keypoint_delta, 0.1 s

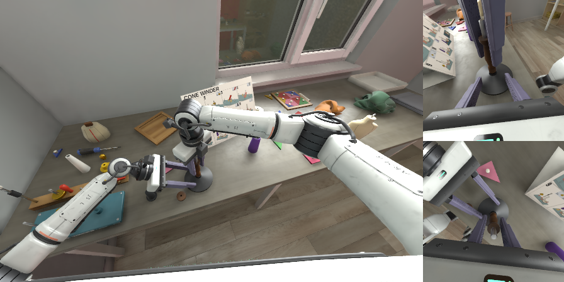R -56 479 284, 0 100 1, 60 -1 80, 38. L -86 542 277, 80 58 18, 22 0 -98, 67. Base. Camera 1352, 0 75 66, 100 0 0

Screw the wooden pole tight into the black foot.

R501500501522500490475500510 L502506499497501504499502495 B500500500
